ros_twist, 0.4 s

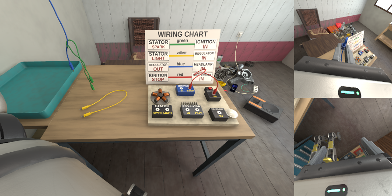R 280 -350 324, 0 0 -100, 0 -100 0, 110. L 384 575 591, 88 -24 -41, -26 -96 0, 12. Base. Head 29 46. Camera 111 39 472, 61 33 -72, 48 -88 0

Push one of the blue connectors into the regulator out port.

right_twist: {linear: {x: 0.000, y: 0.000, z: 0.000}, angular: {x: 0.00, y: 0.00, z: 0.00}}
right_gripper: {position: 0.110}
left_twist: {linear: {x: 0.000, y: 0.000, z: 0.000}, angular: {x: 0.00, y: 0.00, z: 0.00}}
left_gripper: {position: 0.000}
cmd_vel: {linear: {x: 0.000, y: 0.000}, angular: {z: 0.000}}
head: {pan: 0.00, tilt: 0.00}
